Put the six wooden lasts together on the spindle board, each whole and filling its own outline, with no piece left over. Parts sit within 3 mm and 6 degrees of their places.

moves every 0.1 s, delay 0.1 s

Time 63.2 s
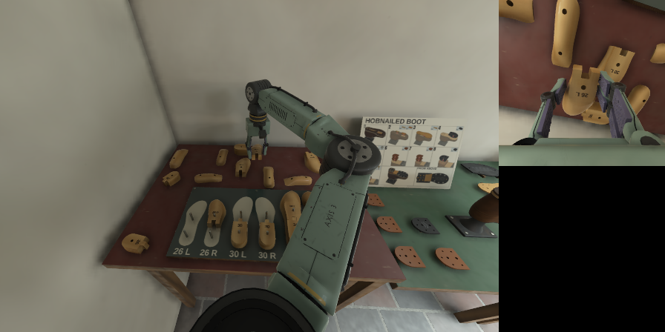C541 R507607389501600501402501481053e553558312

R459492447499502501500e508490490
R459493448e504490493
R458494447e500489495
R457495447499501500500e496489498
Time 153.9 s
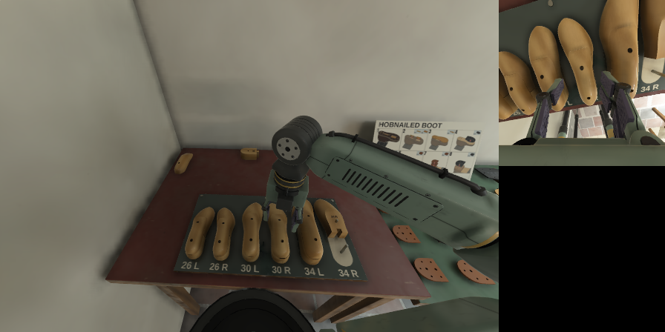C541 R522602309500600500594500466063e587553249

R493496537501547500500e492493532
R494498537501547500500e492499534
R494499538500548500500e492503535
R493499537500548500500e490500533
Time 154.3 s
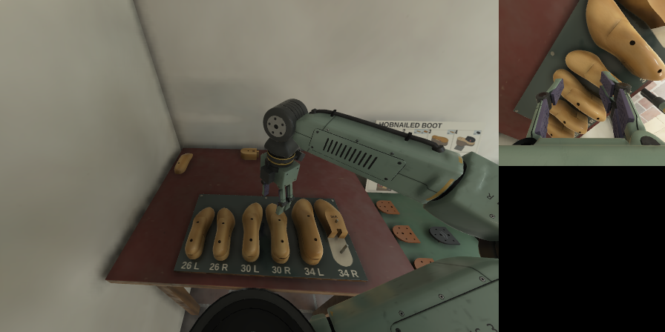C541 R519600325500600500552500415063e583548262

R493500537501547500500e490503531
R493500537501548500500e487500530
R494501537501548500500e488505530
R494500537501548500500e486502529
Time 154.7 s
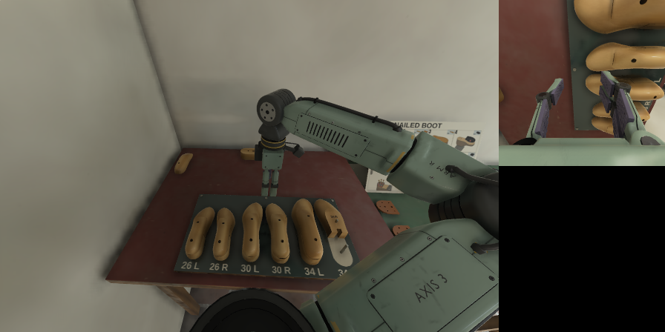C541 R516600340500600499486499401063e578548276

R493501537501547500500
R493501537501548500500e483502528
R493502537500547500500e483504528
R494503537500548500500e481499525
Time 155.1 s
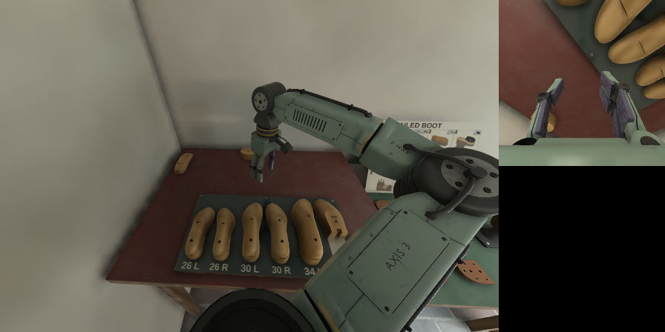C541 R513601358500600500421500438063e570550291

R493502537501548499500
R493502537501548499500e479505526
R493502537501547500500
R494504538501548500500
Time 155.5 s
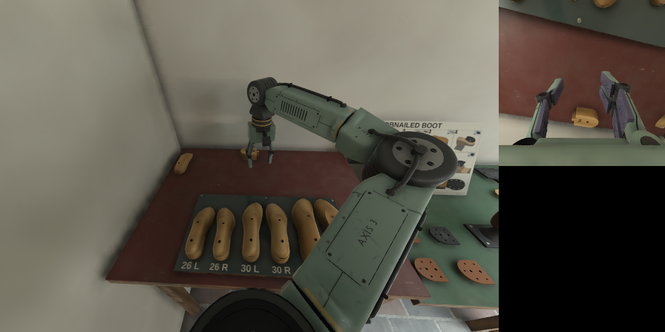C541 R510601371500600499400500493063e563549299

R494504537501548500500
R493504537501548500500e472499523
R493505537500547500500e471501521
R493506537501547500500e468502523
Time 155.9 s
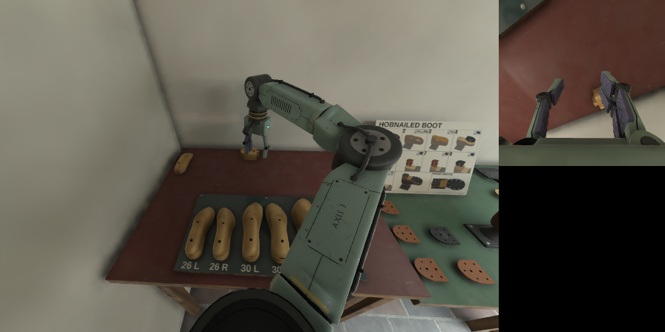C541 R508603387500600499418500558063e553551309

R493508537501548500500e467506522
R494508536501547500500e465508522
R495509532501541500500e466510521
R495510527501534499500e470511515
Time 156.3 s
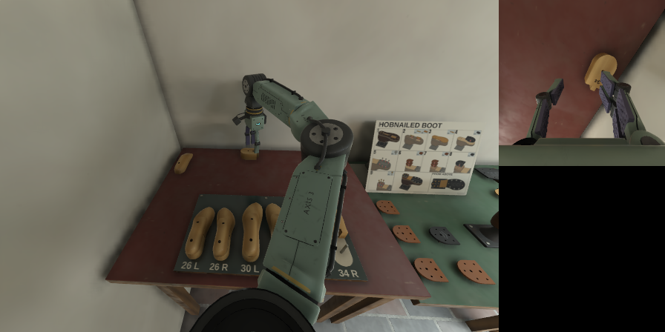C541 R505606402499600499473501596063e538553319

R497512518501522499500e480510510
R498512509501511500500
R500509503501504500500
R500506501
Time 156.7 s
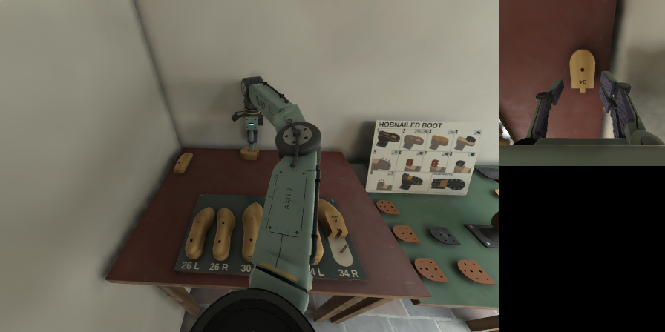C541 R504610410500600499508501600063e529557324

hold
R500501500500500500500
hold
hold
R500506500
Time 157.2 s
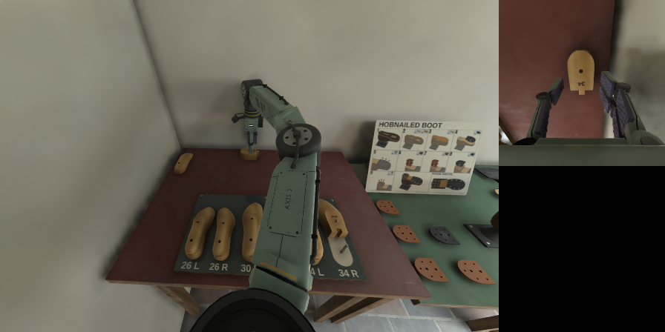C541 R504612410500600500509500600063e529558324

R500513500
R501521499
R501523500
R501521500
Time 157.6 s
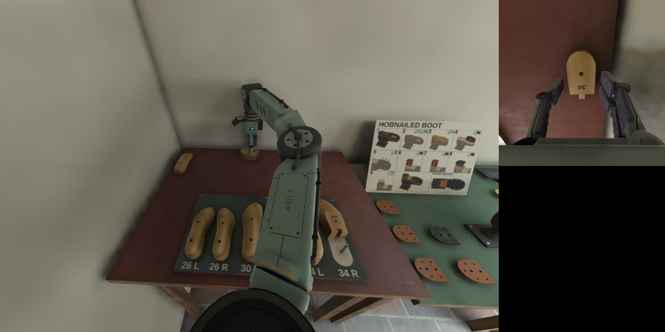C541 R504617410500600500509500600063e531560324

R500516500
R500508500
hold
hold
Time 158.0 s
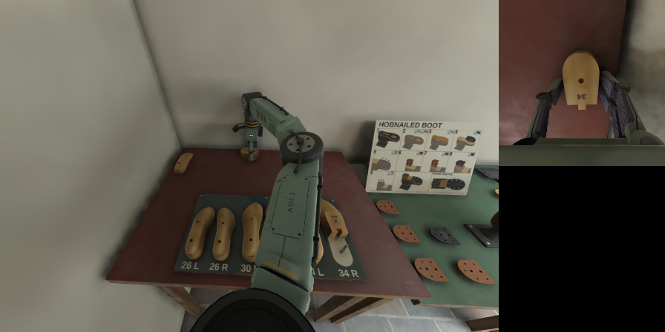C541 R504623410500600500509500600063e532563324

hold
R500500500500500500460
R500500500500500500460
R500500500500500500460
R500500500500500500460
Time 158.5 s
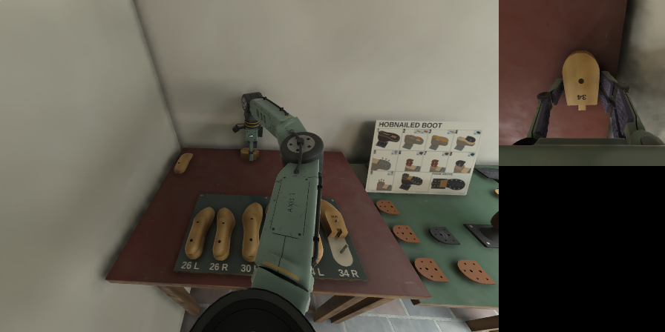C541 R504623410500600500509500600058e532563324

R500500500500500500460
R500500500500500500490
R500496500500500500490
R500489500500500500490e497492500
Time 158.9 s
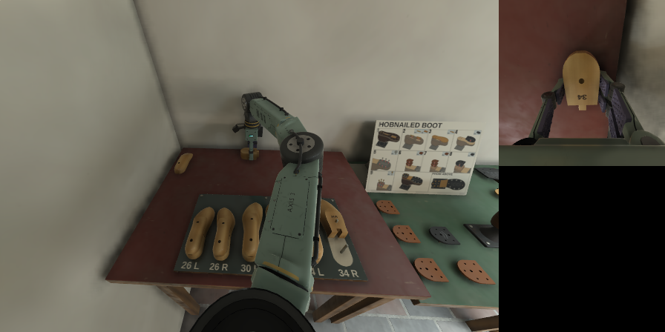C541 R504623410500600500509500600051e532563324

R500479499e497487498
R501470497500499500500e498484497
R507468488500495500500
R516474473500489500500
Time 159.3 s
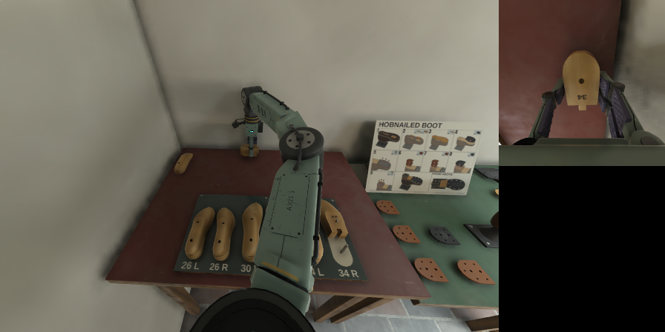C541 R504616409500600500508500600051e531559323

R525481458500483500500
R529485449499479501500e554480460
R531488445498477501500e554490457
R532489443499477500500e552500457
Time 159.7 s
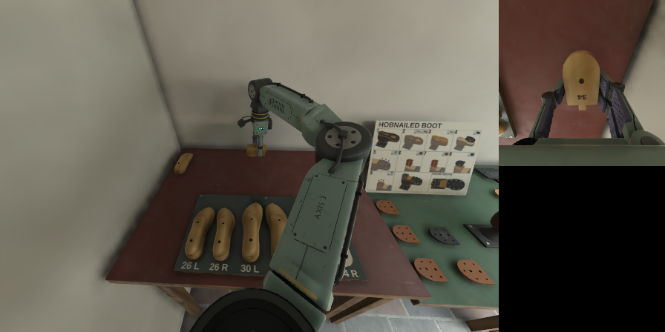C541 R513607394500600501487499599051e549551311

R532490443499477500500e548501453
R533491442499476500500e542498450
R532493442498476500500e537499448
R533494441498476500500e534501445
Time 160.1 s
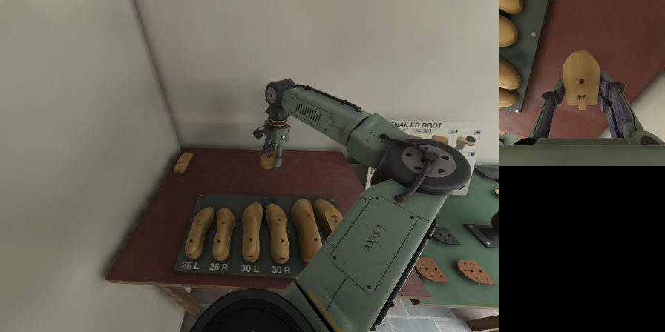C541 R526603371500600501455499589051e569550292

R533495442498476501500e530504445
R533495443499476501500e527508443
R533496442499476500500e523510441
R533496441499476500500e517506436
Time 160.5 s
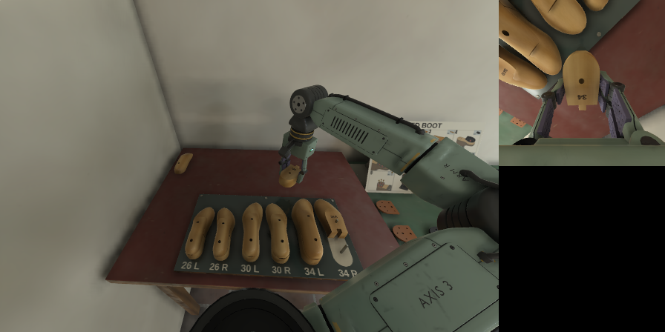C541 R539601347500600501428499569051e582551268

R533497441499476500500e513509435
R532498442499476500500e509514437
R532501443499476500500e504514436
R532503444499476500500e496507433
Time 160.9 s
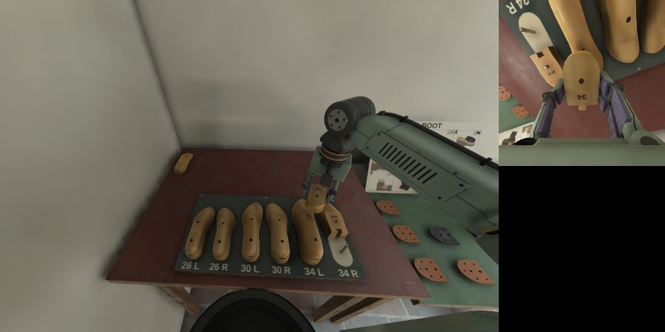C541 R553599323500600501409500541051e589556241

R529506449499479500500e490501437
R523510458499483500500e491509450
R515514473499488500500e495513469
R507515488
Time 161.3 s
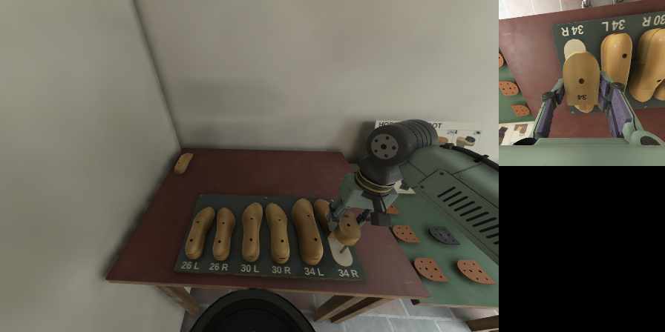C541 R564602303500600501401500513051e586559217

R502513497
R500509500
R500504501
hold
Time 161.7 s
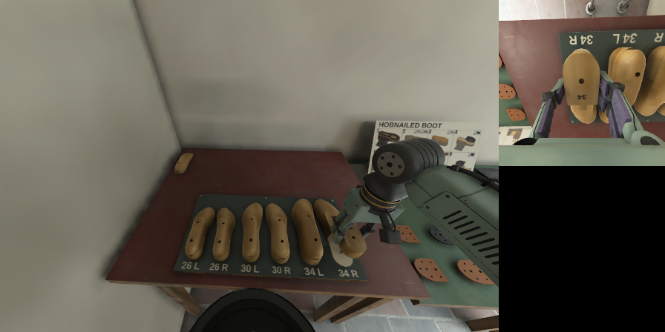C541 R566607299500600500400500508051e586563213

hold
hold
R500502499
R500503499
R500505499
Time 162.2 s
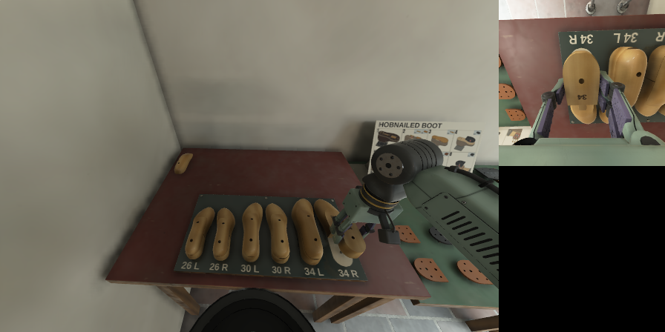C541 R566608299500600500400500508051e586563213

R500506500
R500506500
R500506500
R500504500
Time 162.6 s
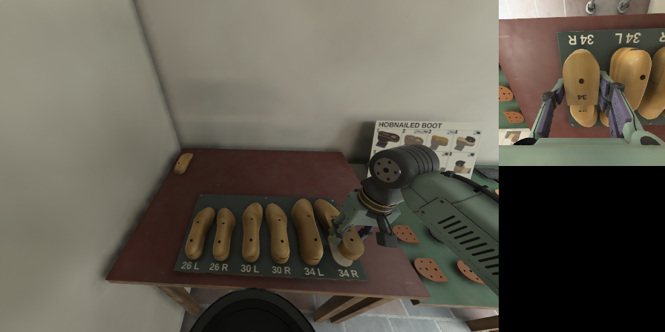C541 R566610299500600500400500508051e586564213

R500503500
R500501500
hold
hold
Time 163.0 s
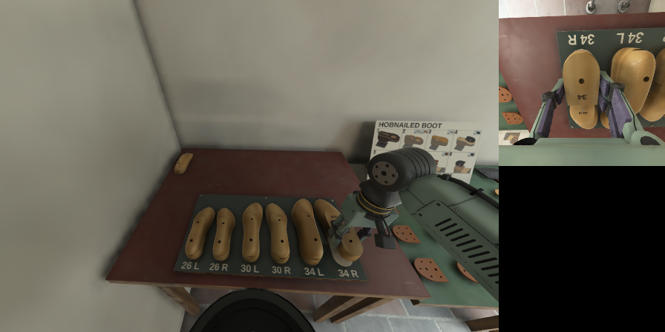C541 R566612299500600500400500508051e586565212

R500501500
hold
R500501500500499500500
R500501500
R500501500500501500500
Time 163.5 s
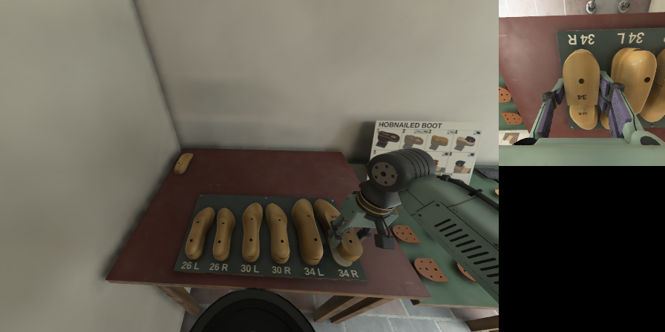C541 R566612299500600500400500507051e586566212

R500501500500503500500
R500501500
R500503500500500500500
R500509500500499500500
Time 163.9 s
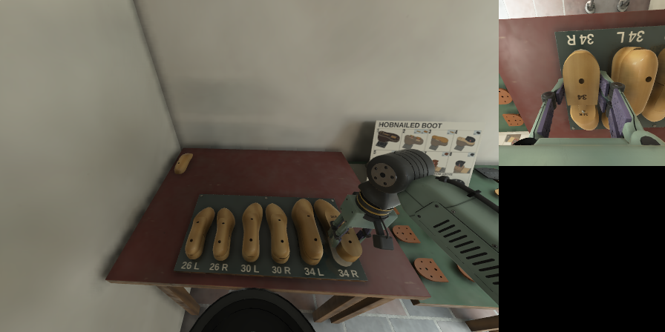C541 R566613299500600500400500510051e586566212

R500514500500499500500e500504500
R500516500
R500515500
R500511500
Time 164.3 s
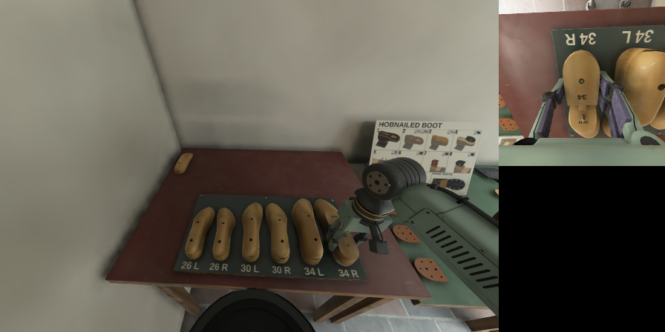C541 R566618299500600500400500508051e586567212

R500506500
hold
hold
R500501500500500500510
hold
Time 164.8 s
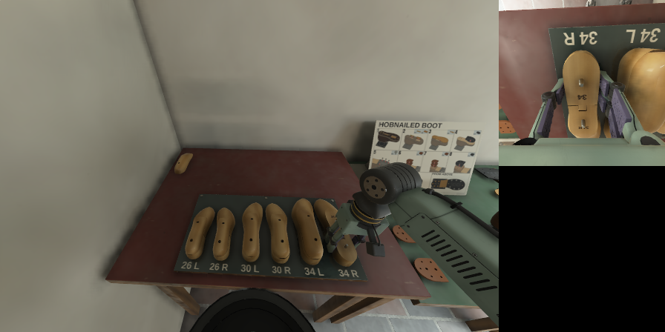C541 R566621299500600500400500509051e587569212

hold
hold
hold
hold
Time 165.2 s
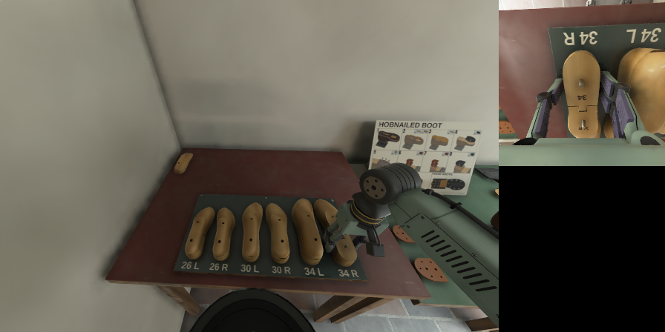C541 R566621299500600500400500509061e587569212

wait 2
R500493500
R500485500
R500471500
R499462501e497478503
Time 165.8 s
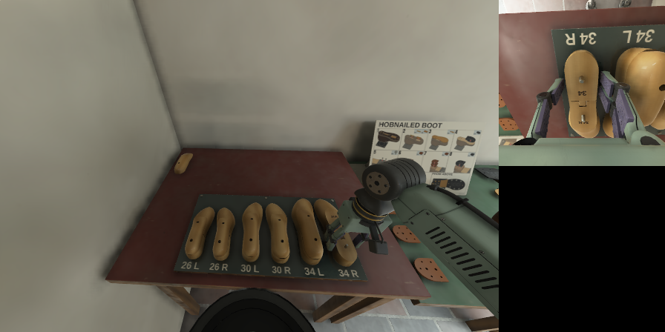C541 R566617299500600500400500509061e587568212

R495463503
R489471507
R476482517
R462489526e504480538
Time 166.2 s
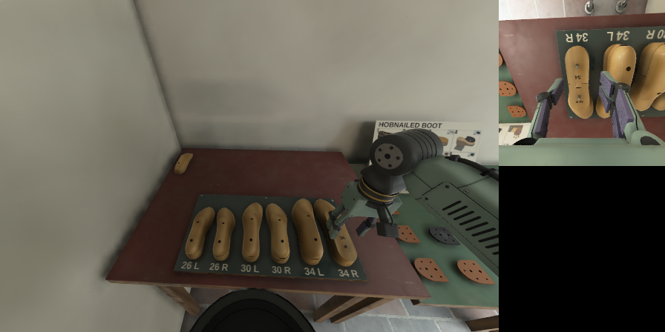C541 R563603301500600500400500509061e586560215

R451494533e503477549
R448496535e500478555
R447497536e497480559
R446498536e494485562
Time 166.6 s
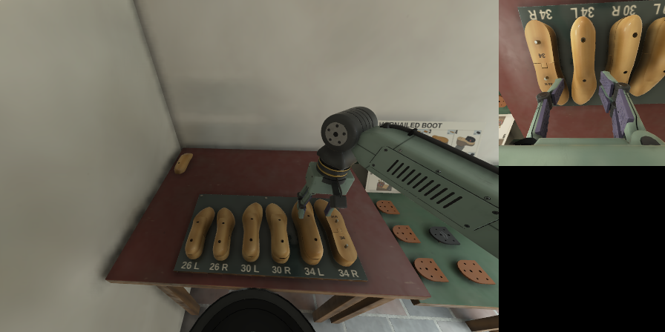C541 R543600315500600500400500508061e587551234

R446499536e493498567
R446500536
R445501537e482501568
R445501537e478506568
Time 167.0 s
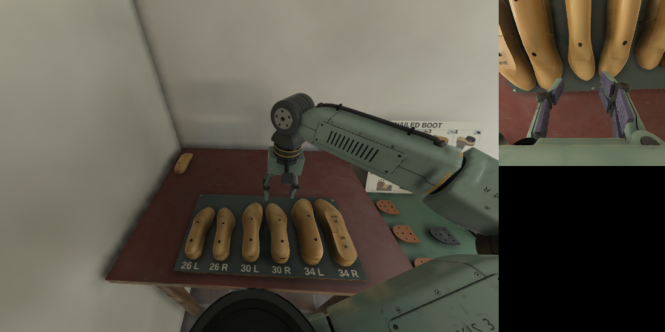C541 R521599330500600499400500509061e583547261

R445501537
R447502537
R446502537
R446502537e458496548
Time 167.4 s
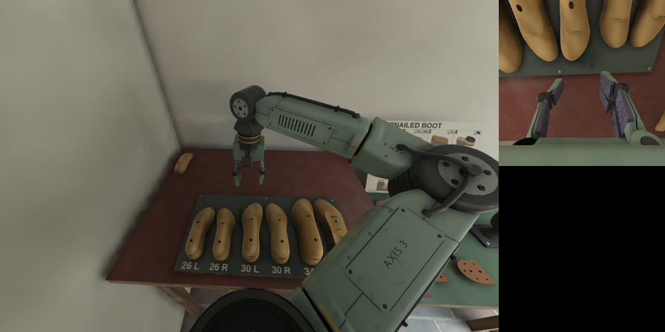C541 R498600345500600499400500509061e571548288

R446502537e454496545
R447502537e453499541
R446503537e450502538
R446505537e447506535
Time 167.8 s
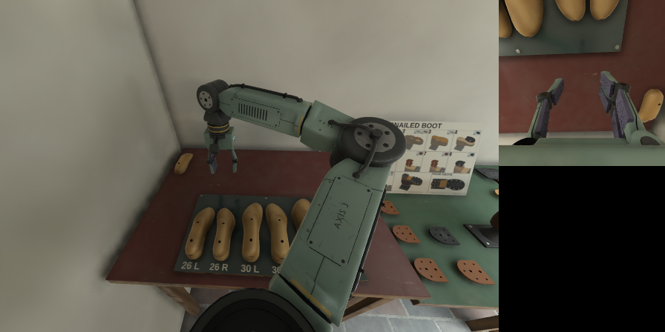C541 R476601360500600499400500509061e552547307

R447505537e446508531
R446506538e442509528
R446506538e438510524
R446507538e435514520
